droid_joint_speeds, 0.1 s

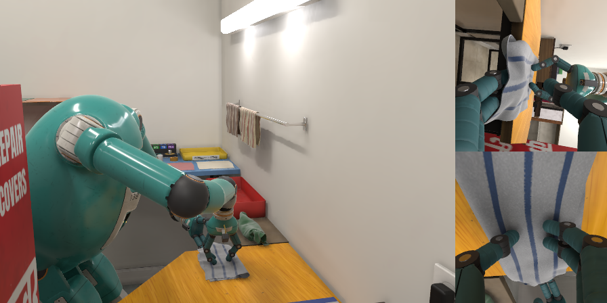R joints 83 49 -76 111 -107 69 69, 406 -54 720, -5 20 -98, -98 -19 1, 28, tips 0 -23 145, 12 22 147, -12 22 147. L joints 20 56 -50 114 -136 -14 -12, 370 81 722, 57 -81 -14, 9 -11 99, 31, tips 0 24 145, 12 -24 147, -12 -24 146. Torso joints 411. Base. Camera 450 -1302 1276, -2 98 -18, 100 2 0

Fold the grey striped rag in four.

[0.00, 0.00, 0.00, 0.00, 0.00, 0.00, 0.00, 0.78, 0.000, 0.000, 0.000, 0.000, 0.000, 0.000, 0.000, 0.000, 0.000, 0.06, -0.02, -0.08, -0.10, -0.02, -0.08, 0.03, 0.82, 0.000, -0.016, 0.000, 0.000, 0.014, 0.000, 0.000, 0.010, 0.000, 0.000, 0.000, 0.000, 0.00]
